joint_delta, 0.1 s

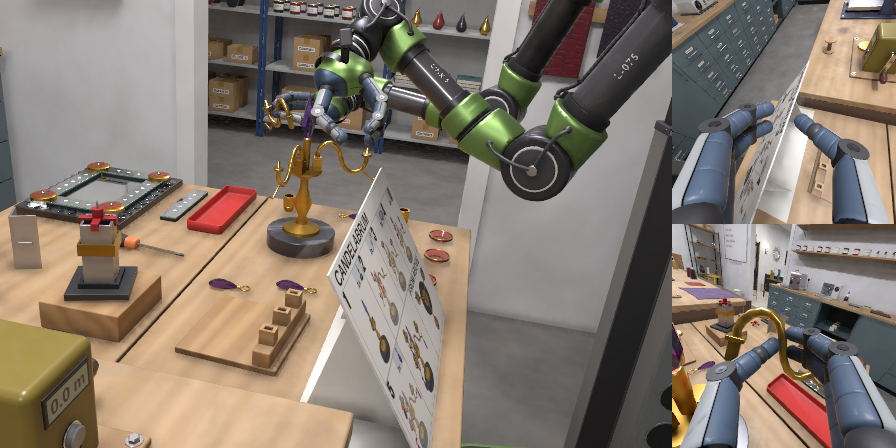R joints 28 15 79 77 -96 -7, 668 -279 275, 88 47 -6, 47 -84 27, 5, tips 0 -12 145, 12 10 147, -12 8 146. L joints -28 20 106 -59 -105 160, 514 188 368, -20 82 -54, 97 10 -21, 22, tips 0 20 146, 12 -19 147, -12 -19 147. Torso joints 733. Base. Camera 535 1069 602, -1 -92 -39, -100 -3 9

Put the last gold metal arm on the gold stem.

R503512442536478390495t500508497i500494498m500491496 L500500500500500500499t500500500i500500500m500500500 B500500500
